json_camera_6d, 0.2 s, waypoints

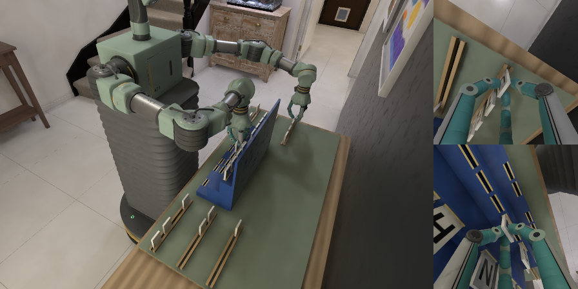R 91 -10 1010, 2 76 65, -6 -65 76, 2, tips 0 -8 146, 11 6 147, -6 2 145. L 419 -144 1290, 1 76 65, 85 -35 39, 20, tips 0 18 147, 16 -9 147, -15 -9 146. Base. Camera 804, 4 -74 -67
{"right": {"position": [0.091, -0.010, 1.010], "rotation": [-0.998, 0.057, -0.028, -0.059, -0.650, 0.757], "gripper": 0.002, "thumb": [0.000, -0.008, 0.146], "index": [0.011, 0.006, 0.147], "middle": [-0.006, 0.002, 0.145]}, "left": {"position": [0.419, -0.144, 1.290], "rotation": [-0.524, -0.552, 0.649, 0.852, -0.345, 0.394], "gripper": 0.020, "thumb": [0.000, 0.018, 0.147], "index": [0.016, -0.009, 0.147], "middle": [-0.015, -0.009, 0.146]}, "base": [0.000, 0.000, 0.000]}

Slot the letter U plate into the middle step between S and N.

{"right": {"position": [0.093, -0.008, 1.010], "rotation": [-0.998, 0.063, -0.023, -0.058, -0.645, 0.762], "gripper": 0.000, "thumb": [0.000, 0.004, 0.139], "index": [-0.008, -0.005, 0.135], "middle": [0.008, -0.005, 0.135]}, "left": {"position": [0.419, -0.144, 1.290], "rotation": [-0.524, -0.552, 0.649, 0.852, -0.345, 0.394], "gripper": 0.020, "thumb": [0.000, 0.018, 0.147], "index": [0.016, -0.009, 0.147], "middle": [-0.015, -0.009, 0.146]}, "base": [0.000, 0.000, 0.000]}
